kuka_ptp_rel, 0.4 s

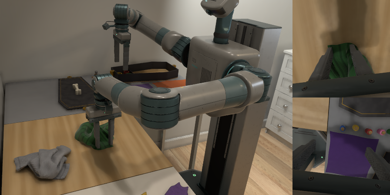R joints 131 77 -102 136 -63 102 -119, 357 -381 976, 0 0 -100, 0 -100 0, 128. L joints 93 17 -99 102 -89 81 0, 555 3 779, 0 0 -100, 99 10 0, 44. Torso joints 556. Base. Camera 804 915 1423, -38 -82 -42, -92 40 6

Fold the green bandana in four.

L: PTP_REL {A1 -0.39, A2 0.01, A3 -0.23, A4 -0.03, A5 -0.43, A6 -0.26, A7 0.02}
